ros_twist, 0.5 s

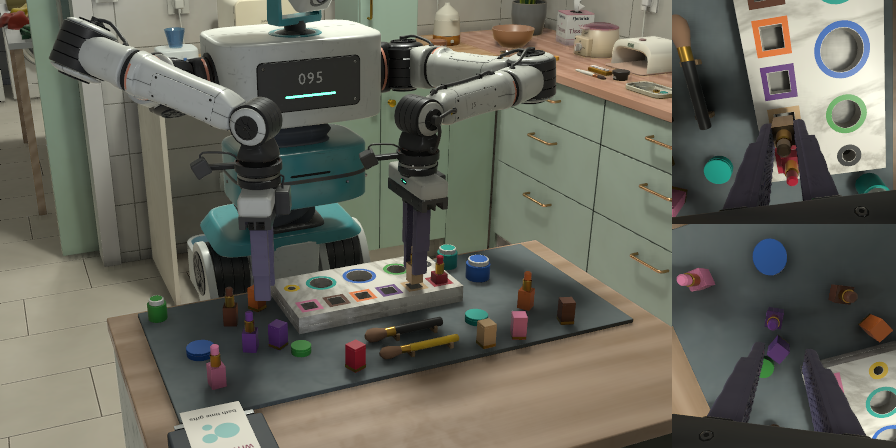R 485 -207 112, 0 1 -100, -91 42 0, 41. L 446 72 80, 0 0 -100, -100 1 0, 21. Base. Camera 1631 -549 698, -86 35 -38, 38 93 -1

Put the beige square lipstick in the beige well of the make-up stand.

right_twist: {linear: {x: 0.005, y: -0.048, z: -0.031}, angular: {x: 0.00, y: 0.00, z: -0.07}}
right_gripper: {position: 0.041}
left_twist: {linear: {x: 0.000, y: 0.001, z: -0.001}, angular: {x: 0.00, y: 0.00, z: 0.00}}
left_gripper: {position: 0.011}
cmd_vel: {linear: {x: 0.000, y: 0.000}, angular: {z: 0.000}}
